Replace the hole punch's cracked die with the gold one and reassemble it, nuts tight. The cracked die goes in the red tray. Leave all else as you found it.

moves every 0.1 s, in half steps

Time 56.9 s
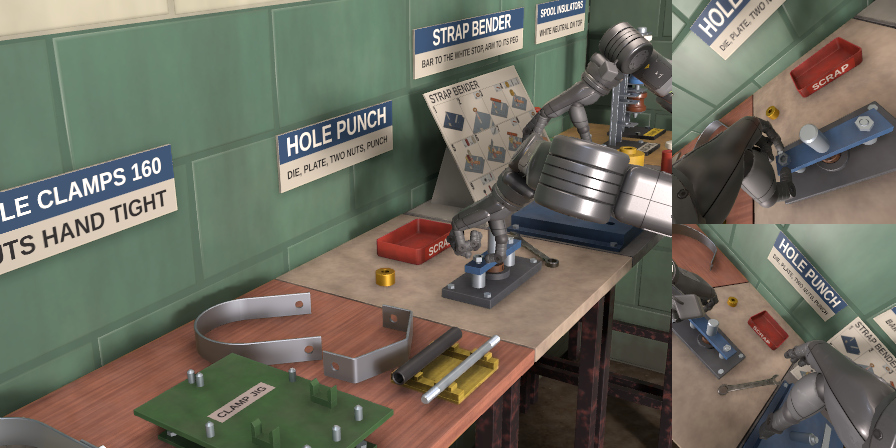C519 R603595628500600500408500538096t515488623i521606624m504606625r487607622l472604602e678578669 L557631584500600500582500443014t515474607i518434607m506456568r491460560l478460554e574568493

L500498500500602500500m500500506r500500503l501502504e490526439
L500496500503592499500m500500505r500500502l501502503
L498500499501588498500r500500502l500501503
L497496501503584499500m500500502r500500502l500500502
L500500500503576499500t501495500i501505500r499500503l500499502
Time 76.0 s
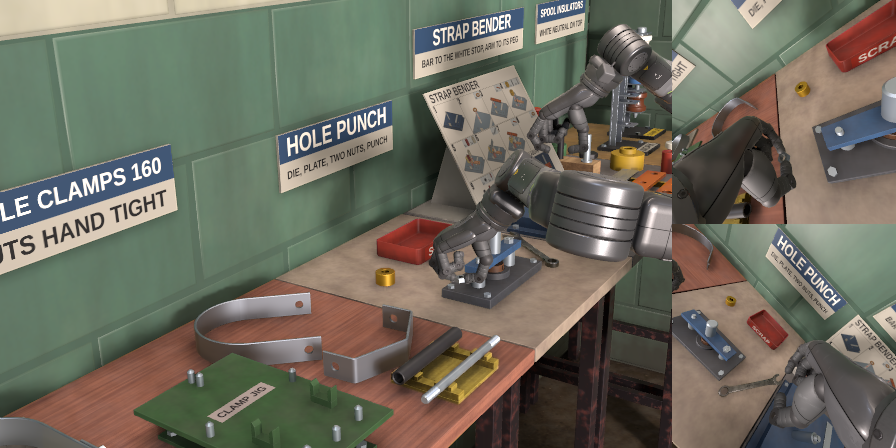C519 R602597627500600500409501541017t517524607i517568608m506544574r490540566l478539560e677578668 L546635564500600500592500462004t518467606i519441607m506455563r490457556l478458551e573574476

R479512484500520500500 L499566494e493532500
R474516478502526501500t500499500 L501552498
R467522474502530501500t501503500 L501538498
R462524470502536501500e435482472 L503526499
R460526469500538500500t500501499i500498499e439474470 L501520498
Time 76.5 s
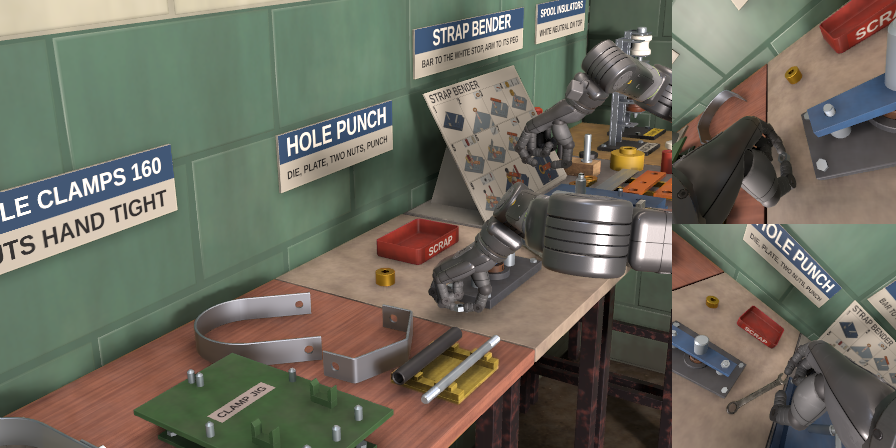C519 R593602622500600500423500563014t517526607i517567608m506543574r490540566l478539560e665575664 L546646564500600500592500462004t518467606i519441607m506455563r490457556l478458551e572580476

R461526468500538500500i500500499e439466465 L501510498
R462528470500538500500t500501499i500499499e440466456
R460526469500536500500t500504499i500496499m500500498r500501498l501500498e443468456
R460526469500536500500t501507498i501493498m500500497r500500497l501500497e443468451 L503498499
R462532470500534500500t500500501i500501501m500500499r500500499l501500499e446470448
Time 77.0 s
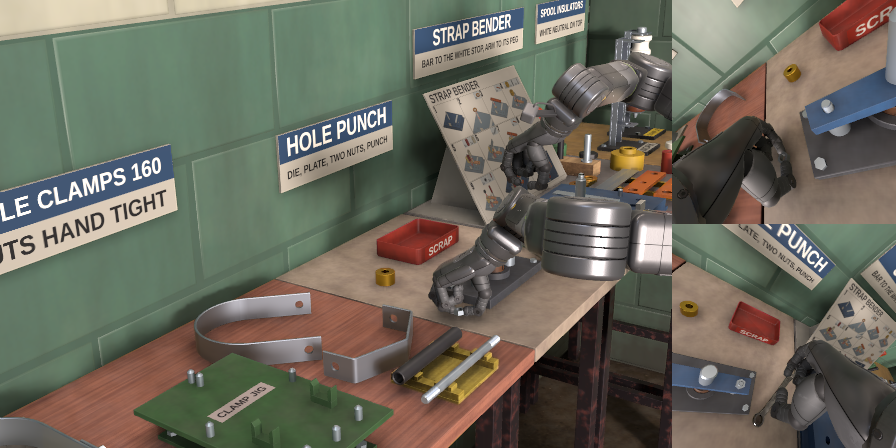C519 R583610614501600500447501585008t517530605i518562606m506543572r490540564l479539558e650567653 L546648564500600500593500462004t519467606i519441607m506455563r490457556l478458551e572581476

R465536473502532501500m500500502r500500501l500500501e453468448 Lt499494497
R471548474502524501500e458476451
R476550478499516502500t500499500e465492463
R486548481
R492538487500502500500
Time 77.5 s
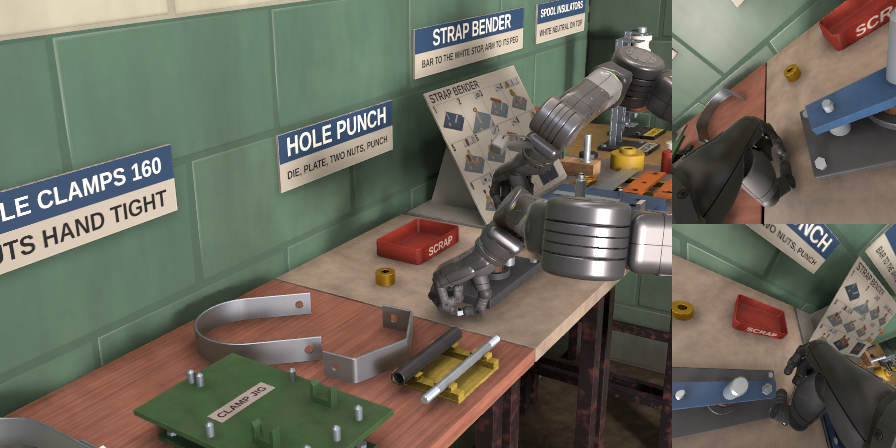C519 R576622609500600500461500592013t517527606i518566608m506543574r490540566l479539559e640563643 L546648564500600500593500462004t518467606i519441607m506455563r490457556l478458551e572581476

R497524493
hold
hold
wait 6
R503496499 L502498501
hold
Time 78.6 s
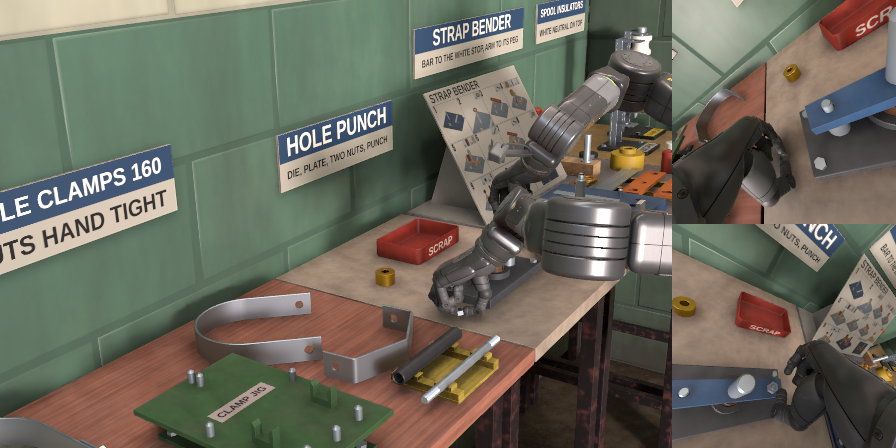C519 R576624608500600500461500592013t517527606i518566608m506543574r490540566l479539559e639565643 L546648564500600500593500462004t518467606i519441607m506455563r490457556l478458551e572581476

hold
R503498499
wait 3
L503500499
hold
Lt500495498
R503498499
hold
hold
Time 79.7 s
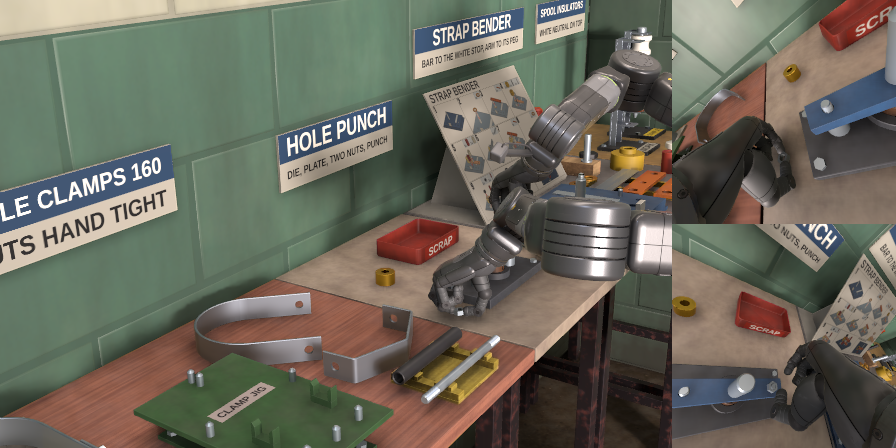C519 R576624608500600500461500592013t517527606i518566608m506543574r490540566l479539559e639565643 L546648564500600500593500462004t518467606i519441607m506455563r490457556l478458551e572581477

R503508499 Lt500497499i501504498
R503518499 L503498499t500499500i500501500
R502526501 L502496501t500501500i500499500
R500526500 L502492501t500502500i500498500
R500520500 L502484501t500503500i500498500
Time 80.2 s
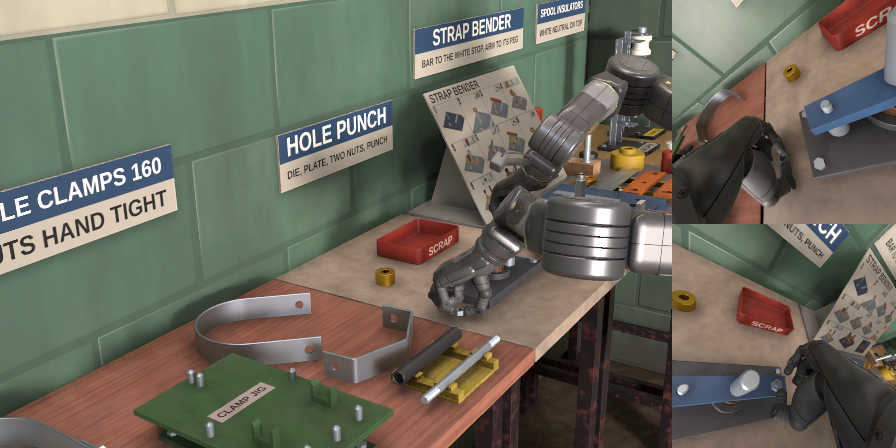C519 R576628608501600500461500592013t517527606i518566608m506543574r490540566l479539559e638567643 L546648564500600500593500462006t518468607i518439608m506455563r490457556l478458551e572581477

R503514499 L503472499t500503500i500497500
R503510499 L503456499t500505500i499495500m500501504r500502503l500501503
R503510499 L502442497i499495500m500502507r500503504
R502510501 L500432486m500502507r500502506l501502506
R502510501 L498430470m500501507l500501504e513466465
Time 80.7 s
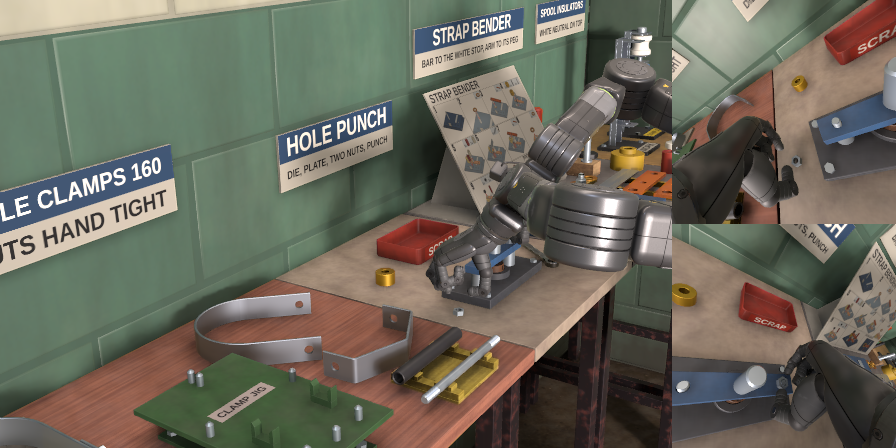C519 R576632608501600500461500592013t517527606i518566608m506543574r490540566l479539559e637569643 L546637563500600500592500462014t518474606i518433608m506457569r490460560l478460554e573576474

L496422452m500500505r500500503l500500503e518464450
Re498500499 L494420439r500500502l500500502e523468439
L494418432r500500502e525476435
L493422434r500500502e526478441
L494430443r500500502l501500501
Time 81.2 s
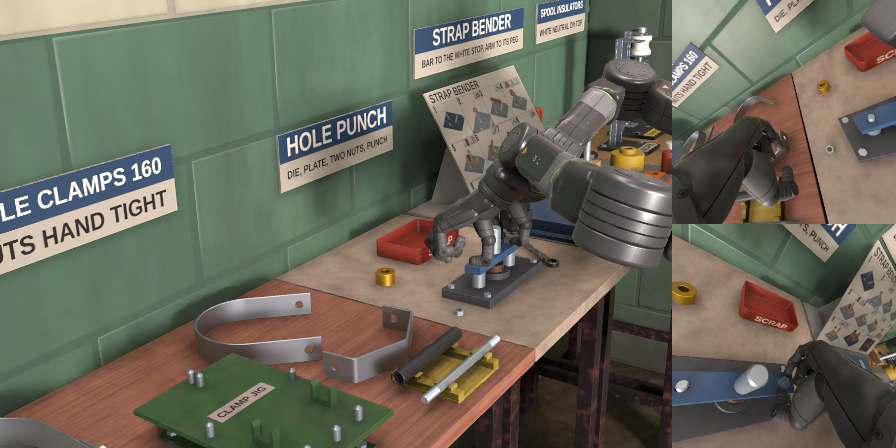C519 R576633608501600500461500592013t517527606i518567608m506543574r490540566l479539559e637569643 L545617548500600500593500462014t518474606i518433608m506457574r490460564l478460558e579569460

L498446456
L500462471
L499472480l500501501
L499486490
L502494497
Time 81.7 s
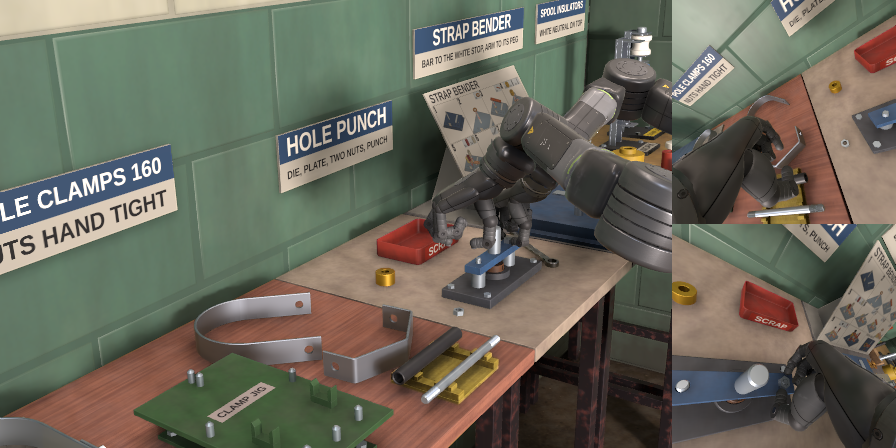C519 R576633608500600500461500592012t517527606i518566608m506543574r490540566l479539559e637569643 L544608541500600500592500462014t518474606i518432608m506457574r490460566l479461560e582567453

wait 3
R503502499
R503504499
Ri499500500
hold
hold
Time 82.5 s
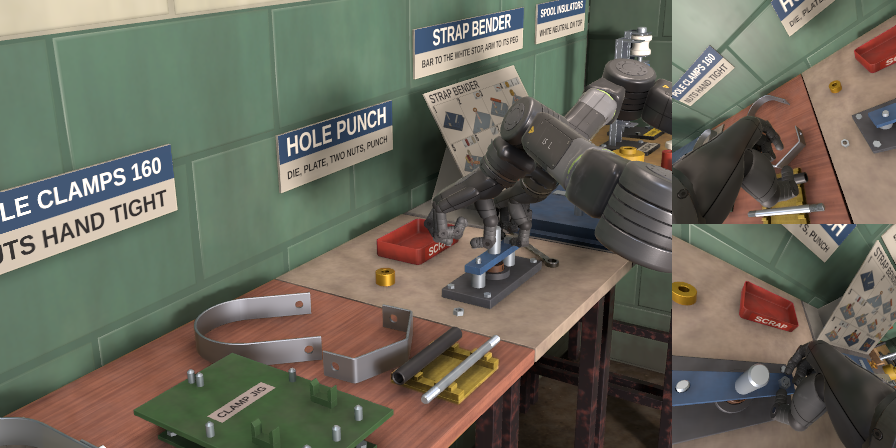C519 R576633608500600501461500592012t517527606i517566607m506543574r490540566l479539559e637569643 L544608541500600500593500462014t518474606i518432608m506457574r490460566l479461560e582567453

Lt500500501i499499502m500500501
Lt500506509i499491511m499499512r500501505l500500501
Lt500519517i500477517m498488533r499499525l501502514
Rt500500501i499501501 Lt500531516i502469514m498460547r496474550l499490538
Lt498530508i504476506m499441538r496443550l494458546
Lt497520500i504488500m500456519r498441530l492436528
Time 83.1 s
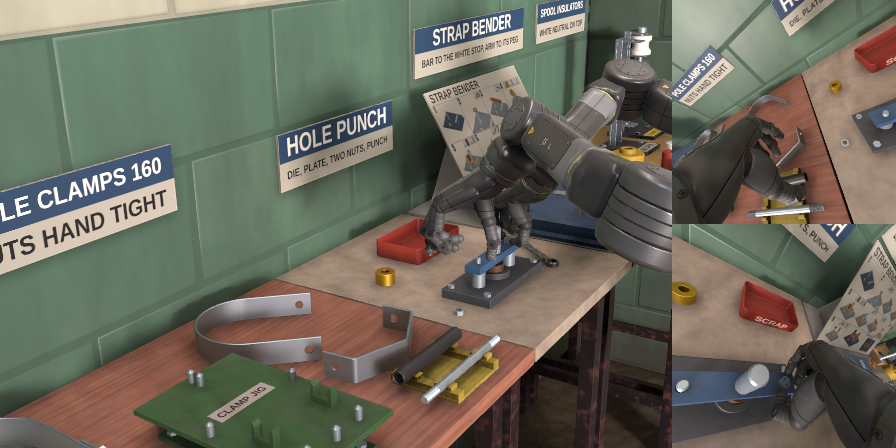C519 R576633608500600500461500592012t517528606i517566607m506543574r490540566l479539559e637569643 L544608541500600500593500462077t517503625i518400626m504422623r487438616l478452598e582567453

Lt498509498i503494499m500475502r500457506
Lm500489499l499475495
Lr501492498l501492496
Rt500504500i500496501 Lt500494501i500505500m500506499r500505499l501506503
R502498501 Lt500489502i500511501m500511500r500511500l500504502
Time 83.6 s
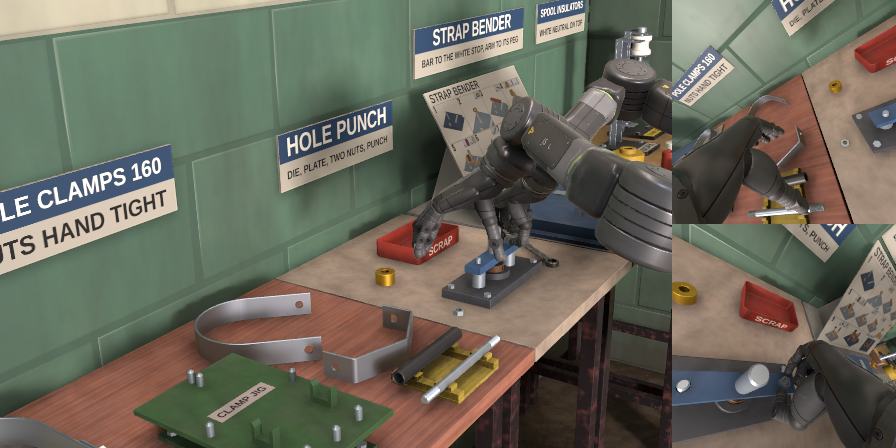C519 R576633608500600500461500592012t517528607i517566607m506543574r490540566l479539559e637569643 L544608541500600500593500462096t515511623i521398625m504396625r488396622l473400604e582567453

R502496501t500504500i500495500 Lt500488501i500510500m500512500r500512500l500505503
Ri501495500 Lt500488500i500506499m500512500r500512500l500506502
R503498499500478500500t500498500i500499500 Lt500490500i500507499m500512500r500511500l500510502
R502498501499442502500t501502498i501497498m500500499r500500499l500500499 Lt500489500i500510500m500512500r500512500
R502498504499416502500t501506496i501493496m500500497r500500497l501500497 Lt500489500i500511500m500506500r500506500l500507501
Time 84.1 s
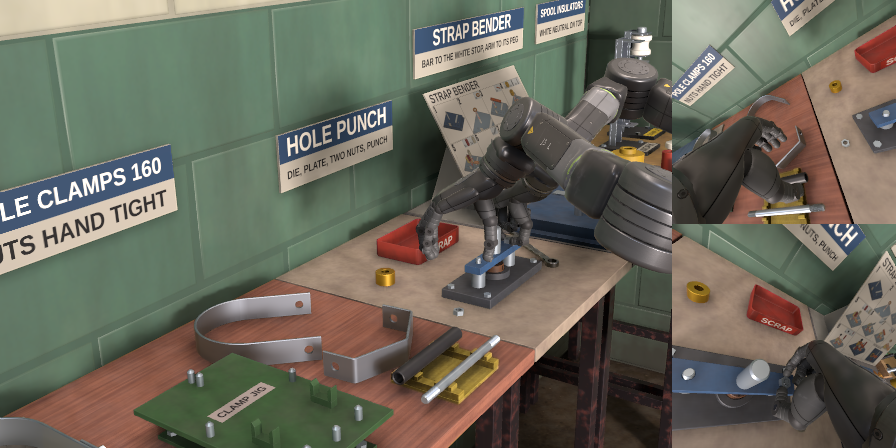C519 R576633608500600500446500584007t517531606i518562608m506543574r490540566l479539559e640569646 L544608540500600500593500462063t515493625i521413626m504416625r487416622l473414609e582567453

R502498504500404500500t501509496i502491495 Li500509500m500505500r500505500l500505500
R501496503500404500500t500508496m500500497r500500497 Lt500498500i500504500m500504500r500503500l500504500
R501498503500404500500t499511496i502490496m500500497r500500497l501501497 Lt500498500i500503500m500503500r500503500l500503500
R501498503499404502500m500500497 Lt500496500i500503500
R501498503499404502500t500511495m500500497r500500497 Lt500499500i500501500
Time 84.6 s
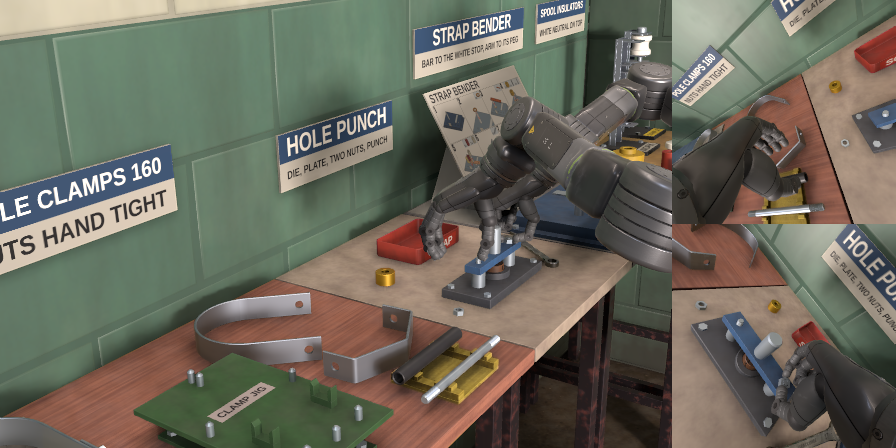C519 R575633608501600501401500516005t518532606i519560607m506543569r490540561l479540555e656574659 L544608540500600500593500462047t515485625i521422626m504422625r487421622l473420609e582567453

R499498502499416502500t500506497i500494497m500500499r500500499 Lt500499500
R498498503499436502500t501500499i500500499m500500502r500500501l500499501e518514512
R499498502499474502500t501499500i500501500
R502498501498526499500t500498500i500503500e493496496
R503498499498566499500t499497500i500503500l500500501
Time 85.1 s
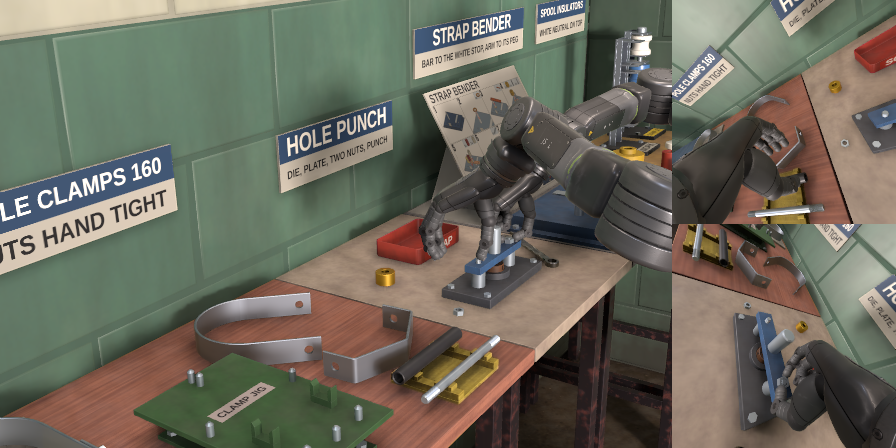C519 R575633609500600500402500480006t519531606i519561607m506543570r490540561l479539555e661576663 L544608541500600500593500462046t515484625i521423626m504422625r487422622l473420609e582567453

R504498498500590500500t499497500i500503500
R503498499500606500500i500503500m500500501r500500502l500500501
R503498499500614500500i499503500m500500502l500500502
R504498498500618500500m500500503r500501503
R504498498501620498500r500500502l500500502
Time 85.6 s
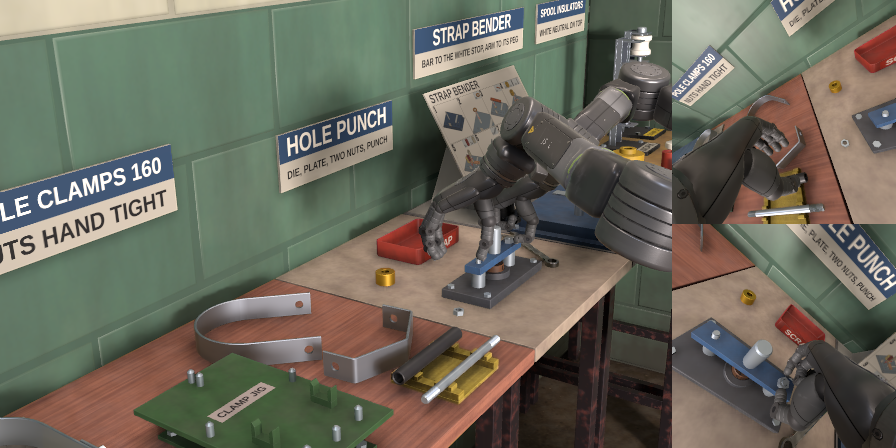C519 R576633609500600499417500555012t518528606i518566607m506543572r490540563l479539557e646572653 L544608541500600500593500462046t515484625i521423626m504422625r487422622l473420609e582567453

R505498496501622498500m500500502r500500502e415482414
R505500496501620498500r500500502l500500502e429454404 Le500500500
R505498496501620498500e441438393
R504496498501604498500t499505500i500496501e455458411
R504496498501576498500t500505500
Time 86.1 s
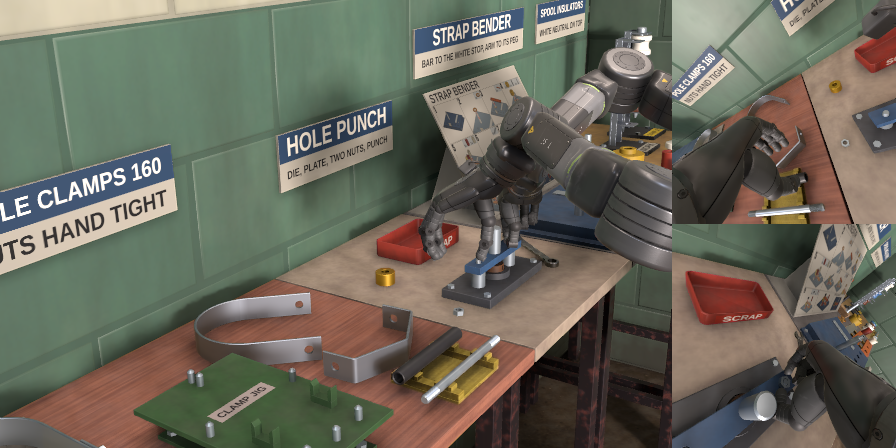C519 R576633608500600500513500599011t518529606i518566607m506543574r490540566l478539560e631562630 L544608540500600500593500462046t515484625i521423626m504422625r487422622l473420609e582567453

R504498501500542500500i500495500
R503500502500518500500i501495500
R503498502500478500500t500501500
R502498504500430500500t500499499i500498499
R501498503499394502500t500503497i501495496m500500498r500500497l501500498
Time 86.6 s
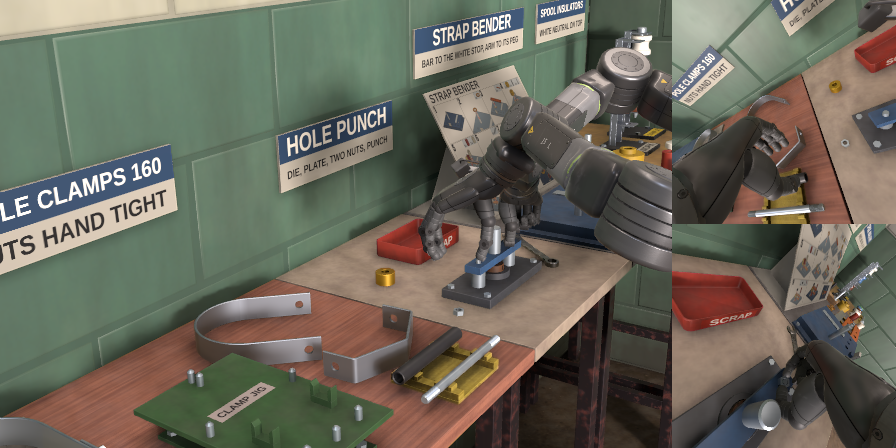C519 R576633608500600500521500598005t518532607i518561609m506543574r490540566l478539560e631562630 L544608541500600500593500462046t515484625i521423626m504422625r487422622l473420609e582567453

R501498503500382500500t501508495i502491494m500500497e558480564
R501498503500380500500t501509496m500500497r500500497l501501497
R501498503500380500500t501510496i502490496m500500497r500500497l501500497
R499498502500380500500m500500497e579514580
R499498502500380500500m500500497r500500497l500500498
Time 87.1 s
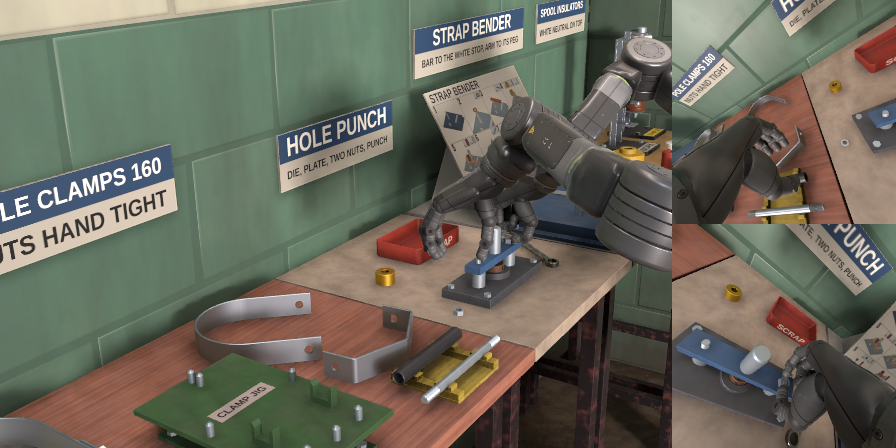C519 R576633608501600500421500561004t517533606i519560608m506543569r491540562l479539556e648560648 L544608541500600500593500462046t515484625i521423626m504422625r487422622l473420609e582567453

R499498502500388500500i501490495m500500497r500500497l500500498
R499500502499402502500e557522544
R500500500499414502500m500500497l500500498
R498498499500426500500t500505498i500495498m500500499l500500499
R497498501500444500500t500499500i501500500m500500501r500500501l500500501
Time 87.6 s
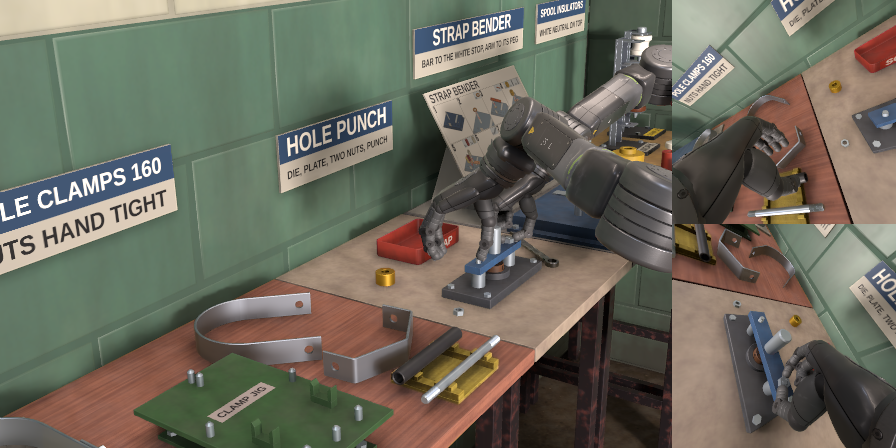C519 R575633608500600501402500482004t518533606i519560608m506543565r491540559l479539553e661566659 L544608541500600500593500462046t515484625i521423626m504422625r487422622l473420609e582567453

R499498502500484500500i501501500m500500502
R502500501498532499500t500498500i501502500e494502498
R503498499498566499500t500497500i500503499e481504492
R504498498500584500500t499496500i499504500
R504500498500596500500t499496500i498505500m500500503r500500502l500500502
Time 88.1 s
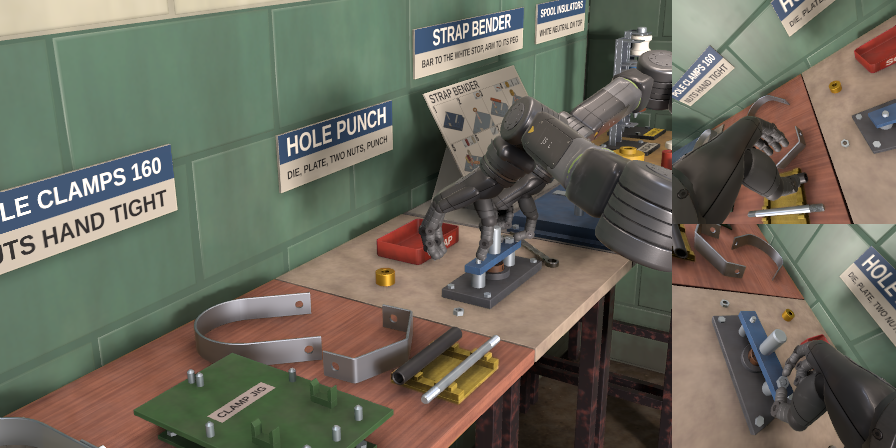C519 R576633609500600500400500508009t518529606i519563608m506543567r491540560l479539554e658567658 L544608541500600500593500462046t515484625i521423626m504422625r487422622l473420609e582567453

R504498498500608500500t499498500m500500505r499501503l501499502
R504498498500616500500m500500505r499501503l501499503e422470430
R504498498503618499500t500501500m500500504r500501503l500500502
R504498498503620499500r500500502l500500502
R504498498501622498500r500500502
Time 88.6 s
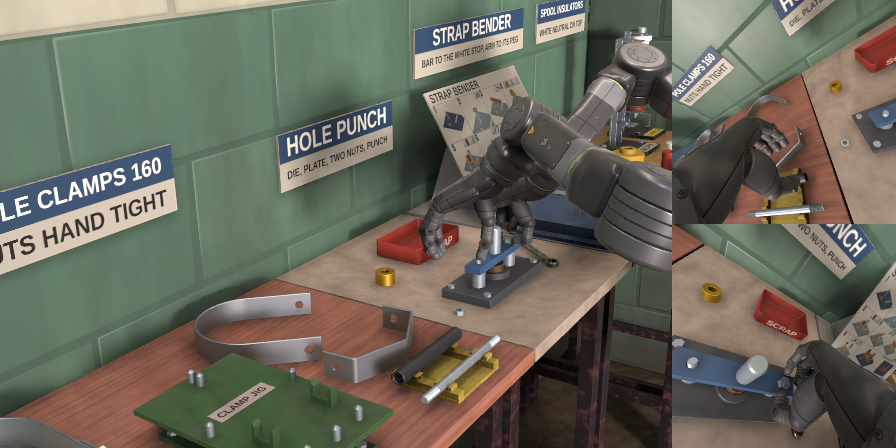C519 R576633608500600500442500582013t517527606i518567608m506543573r490541564l479539558e640562642 L544608541500600500593500462046t515484625i521423626m504422625r487422622l473420609e582567453

R505500496499622497500l500500502e431500415
R505498496499610497500t501504500i500495500r500500502e447492420
R505496496501582498500t501505500
R503498499500548500500i500495500
R503500502500522500500i501495500
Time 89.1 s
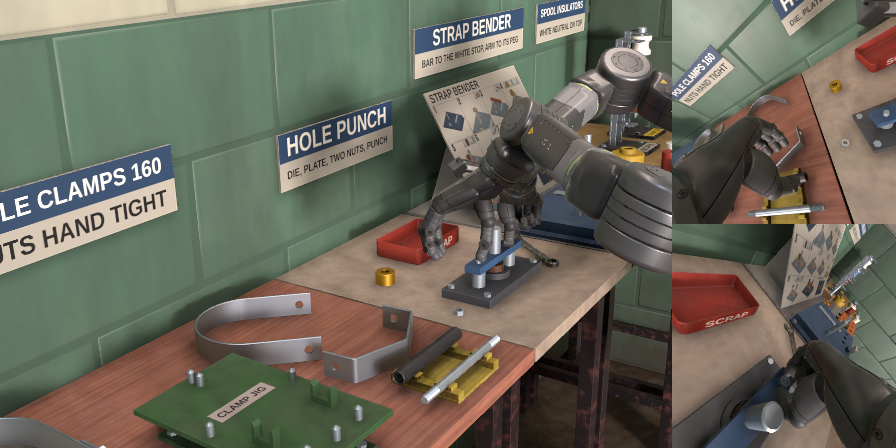C519 R576633607500600500527500596007t518531606i518563608m506543574r490541566l478539560e629562628 L544609540500600500593500462046t515484625i521423626m504422625r487422622l473420609e582567453

R503500502500488500500i500499500
R503498502500438500500t500498499i500499499
R502498504500400500500t500502498i501496497m500500499r500500498l501501498
R502498504500384500500t500507496i501491495m500500497r500500497l501500497
R501498503500380500500t501509496i502490495e564488570
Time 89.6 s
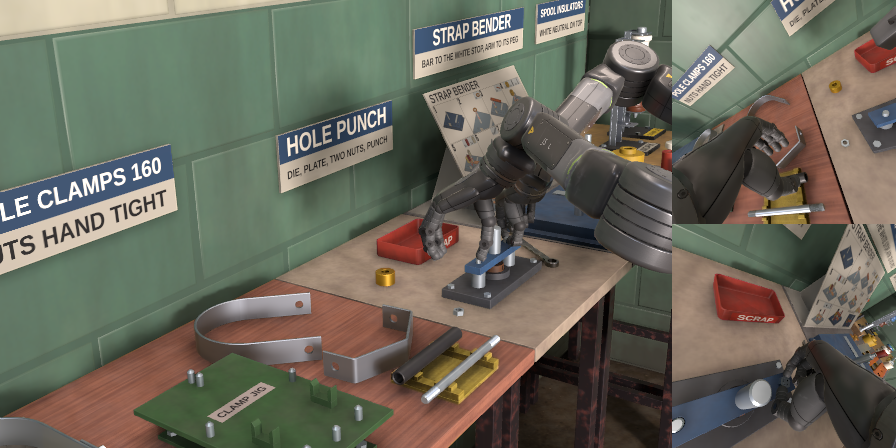C519 R576633608501600500486500599006t518531606i518561607m506543573r490541565l479539559e636560636 L544608540500600500592500462046t515484625i521423626m504422625r487422622l473420609e582567453

R499498502499380502500t501510496i502489496m500500497r500500497l501500497
R499498502499380502500m500500497r500500497
R499498502500380500500m500500497l501500498e579526577
R499498502500386500500t502510495i502490495m500500497r500500497l500500498
R500500500500400500500e559518545
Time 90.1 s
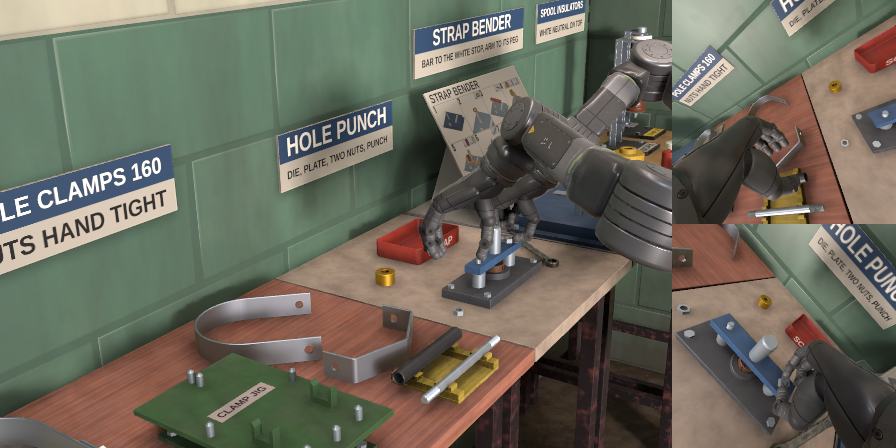C519 R576633608501600500404500528004t517532607i518559608m506543568r490540561l479539555e654563654 L544608541500600500593500462046t515484625i521423626m504422625r487422622l473420609e582567453

R500500500500410500500m500500497r500500497l500500498
R500500500500424500500t501506497i500494497m500500499r500500499l500500499
R498498499499442502500t500501500i500499500m500500501r500500501l500500501e515518514
R500498500499462502500t500499500i500501500
Rt500498500i500502500
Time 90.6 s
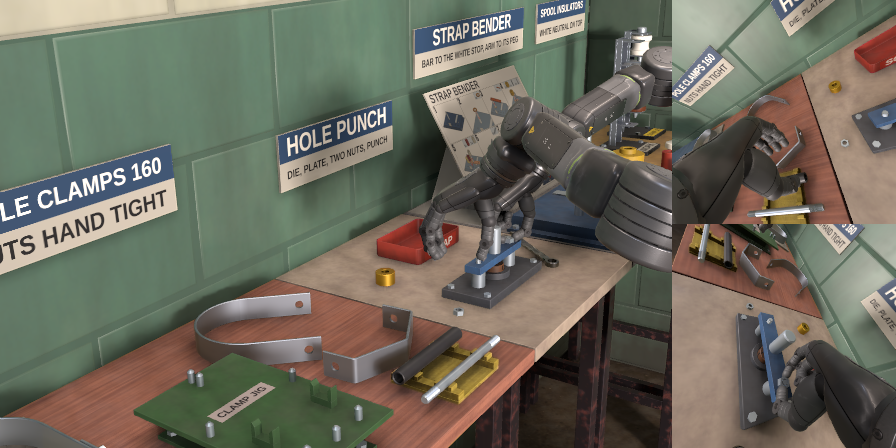C519 R575632608499600500404500472005t517532607i518560608m506543567r491540559l479539554e661567660 L544608541500600500593500462046t515484625i521423626m504422625r487422622l473420609e582567453

R500500500498494499500t500497501i500502500
Rt500496501i500502500
Rt499495500i499505500m500500503r500500502l500500502
Rt500496499m500500505l500500503
R503498499500506500500t500499499m500500505
